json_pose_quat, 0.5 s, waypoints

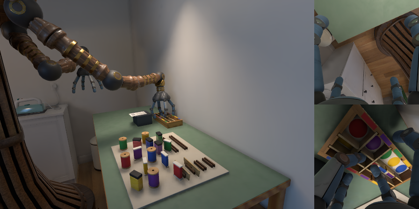R 776 -346 45, -7 -14 -99, -34 -93 15, 23, tips 0 -16 181, 84 0 179, -1 27 181, -65 0 179. L 447 139 252, 0 0 -100, 0 -100 0, 195, tips 0 110 179, 110 0 179, 0 -110 179, -110 0 179. Base. Camera -55 -1157 409, 67 70 -24, 71 -70 -5
{"right": {"position": [0.776, -0.346, 0.045], "rotation": [0.074, 0.981, -0.176, -0.022], "gripper": 0.023, "thumb": [0.000, -0.016, 0.181], "index": [0.084, 0.000, 0.179], "middle": [-0.001, 0.027, 0.181], "ring": [-0.065, 0.000, 0.179]}, "left": {"position": [0.447, 0.139, 0.252], "rotation": [0.001, -1.000, 0.000, 0.001], "gripper": 0.195, "thumb": [0.000, 0.110, 0.179], "index": [0.110, 0.000, 0.179], "middle": [0.000, -0.110, 0.179], "ring": [-0.110, 0.000, 0.179]}, "base": [0.000, 0.000, 0.000]}

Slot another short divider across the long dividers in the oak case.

{"right": {"gripper": 0.020, "thumb": [0.000, -0.013, 0.180], "middle": [-0.001, 0.026, 0.180]}, "left": {"rotation": [0.001, -1.000, 0.000, 0.000]}, "base": [0.000, 0.000, 0.001]}
